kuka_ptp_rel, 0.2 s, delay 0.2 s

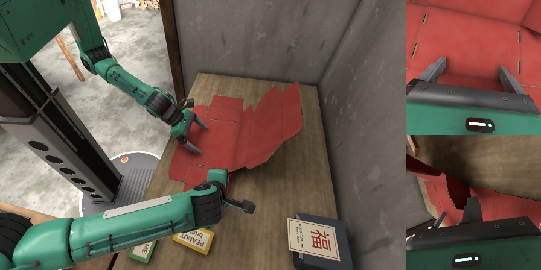R joints 15 32 -33 82 75 -53 11, 564 -190 42, 25 66 -71, 0 -74 -68, 0. L joints -7 0 -37 93 -28 -51 36, 474 -10 18, 68 -11 -73, -17 -99 0, 109. Torso joints 841. Base. Camera 534 -484 633, -7 62 -78, 100 7 -3

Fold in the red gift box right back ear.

R: PTP_REL {A1 2.46, A2 -3.91, A3 -2.70, A4 -1.02, A5 -9.43, A6 -2.09, A7 6.54}
L: PTP_REL {A1 -0.03, A2 -0.04, A3 -0.02, A4 0.02, A5 -0.09, A6 -0.03, A7 0.02}
L: GRIP(110.0)
